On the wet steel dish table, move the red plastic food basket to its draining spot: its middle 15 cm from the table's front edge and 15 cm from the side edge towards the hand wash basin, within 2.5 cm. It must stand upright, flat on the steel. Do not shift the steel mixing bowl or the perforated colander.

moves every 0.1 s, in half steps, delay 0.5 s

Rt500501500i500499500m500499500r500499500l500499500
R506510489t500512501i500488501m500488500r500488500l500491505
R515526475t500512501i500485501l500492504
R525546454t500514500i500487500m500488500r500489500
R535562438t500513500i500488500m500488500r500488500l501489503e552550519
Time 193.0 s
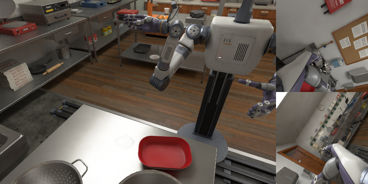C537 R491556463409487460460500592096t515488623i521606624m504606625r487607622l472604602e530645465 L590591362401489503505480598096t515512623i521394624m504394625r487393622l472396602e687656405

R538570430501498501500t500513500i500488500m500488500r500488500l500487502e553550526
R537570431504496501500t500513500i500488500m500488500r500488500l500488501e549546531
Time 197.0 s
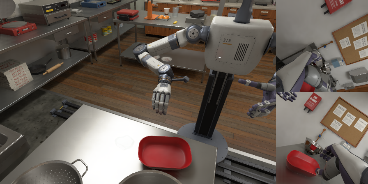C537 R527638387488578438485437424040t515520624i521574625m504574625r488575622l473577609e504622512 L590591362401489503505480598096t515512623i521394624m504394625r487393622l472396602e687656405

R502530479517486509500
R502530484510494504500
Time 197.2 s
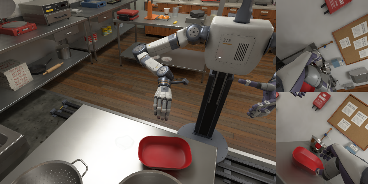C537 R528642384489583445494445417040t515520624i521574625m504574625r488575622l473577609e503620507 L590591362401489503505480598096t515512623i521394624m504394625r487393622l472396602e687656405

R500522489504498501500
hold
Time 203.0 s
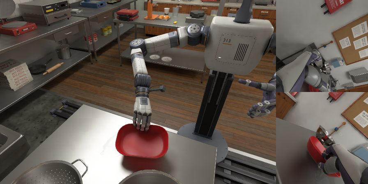C537 R504652381488591460511461409000t516540624i522554625m503551625r487548622l472549609e499608504 L590591362401489503505480598096t515512623i521394624m504394625r487393622l472396602e687656405

R402498545494530506500
R402500545494530506500
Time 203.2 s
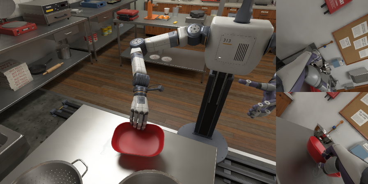C537 R498651383485590459506459409000t516540624i522555625m503551625r487548622l472549609e499608507 L590591362401489503505480598096t515512623i521394624m504394625r487393622l472396602e687656405

R403502544494530506500
R403506544494530506500e502498520
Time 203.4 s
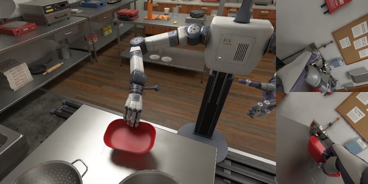C537 R489651387480589459498458409000t516540624i522555625m503551625r487548622l472549609e499607511 L590591362401489503505480598096t515512623i521394624m504394625r487393622l472396602e687656405

R403512544494530506500
R406518541494530506500
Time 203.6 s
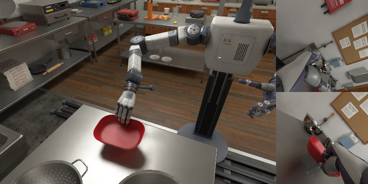C537 R478650392474588460489456411000t516540624i522554625m503551625r487548622l472549609e499607514 L590591362401489503505480598096t515512623i521394624m504394625r487393622l472396602e687656405

R423532533496522504500
R444544523497512503500t499516494i498489496m501495498r501497499
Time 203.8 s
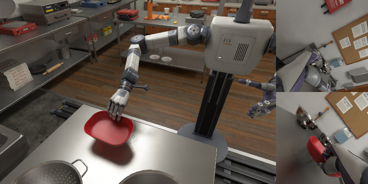C537 R468651397468586461480454414000t516540624i522554625m503551625r487548622l472549609e500607517 L590591362401489503505480598096t515512623i521394624m504394625r487393622l472396602e687656405

R469550514499506501500
R489544505
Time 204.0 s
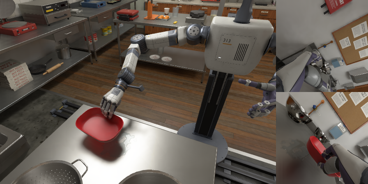C537 R458652401462585463472452417000t516540624i522554625m503551625r487548622l472549609e500607519 L590591362401489503505480598096t515512623i521394624m504394625r487393622l472396602e687656405

R499534501
R500520500
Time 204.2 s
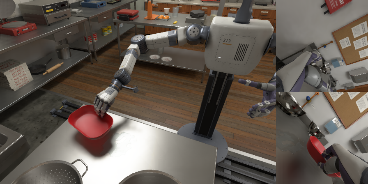C537 R449654405458584465466450421000t516540624i522554625m503551625r487548622l472549609e500609519 L590591362401489503505480598096t515512623i521394624m504394625r487393622l472396602e687656405

R500510500
hold
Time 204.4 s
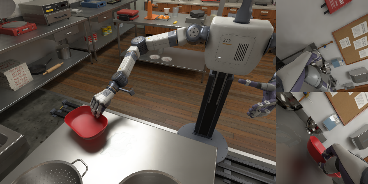C537 R445660407457583465464449422000t515540624i520555625m504551625r488548622l472549609e501612518 L590591362401489503505480598096t515512623i521394624m504394625r487393622l472396602e687656405

hold
R500498500t499512496i500492497m500496498r500499499
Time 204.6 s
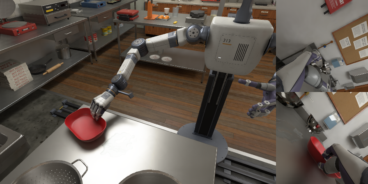C537 R445663407457583466464449422000t515540624i520555625m504551625r488547622l472549609e502615518 L590591362401489503505480598096t515512623i521394624m504394625r487393622l472396602e687656405

R500496500t500504499i500497499m500499499
R501494501t500499500i500501500m500501500r500501500l500501500
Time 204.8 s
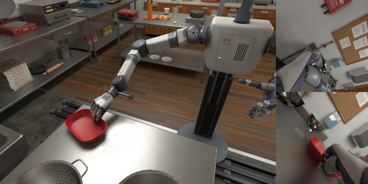C537 R445665407457583466464449422000t515540624i520555625m504551625r488547622l472549609e502615518 L590591362401489503505480598096t515512623i521394624m504394625r487393622l472396602e687656405

R504490501t500497500i500503500m500503500r500503500l500504500
R508480506t500495500i500505500m500505500r500504500l499505500
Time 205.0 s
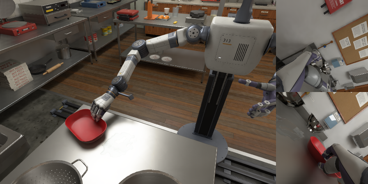C537 R445665407457583466464449422000t515540624i520555625m504551625r488547622l472549609e502616518 L590591362401489503505480598096t515512623i521394624m504394625r487393622l472396602e687656405

R511468509t499482500i500516500m500514500r499525502l499520500
R518452516m500519500r500521501l499518501
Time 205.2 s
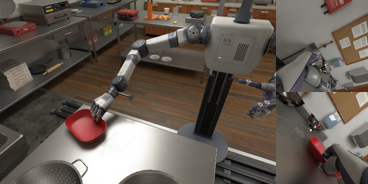C537 R445664407457583466464449422000t515540624i520555626m504551625r488548622l472549609e502615518 L590591362401489503505480598096t515512623i521394624m504394625r487393622l472396602e687656405

R527442522t500490500m500514500r501513499
R538434530i501503500r501505498l501508500
